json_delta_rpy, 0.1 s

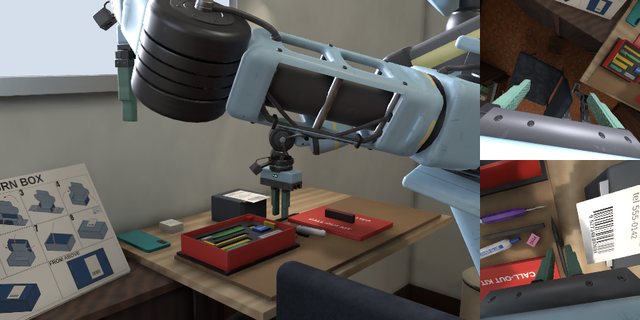R 597 -327 40, 1 0 -100, 97 -22 1, 21. L 490 296 376, 1 0 -100, 0 -100 0, 110. Base. Camera 3 867 438, 51 -84 -19, -86 -52 -1

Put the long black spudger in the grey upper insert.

{"right": {"position": {"x": 0.1, "y": 0.2, "z": -3.1}, "rotation": {"roll": 0.0, "pitch": 0.3, "yaw": 0.0}}}
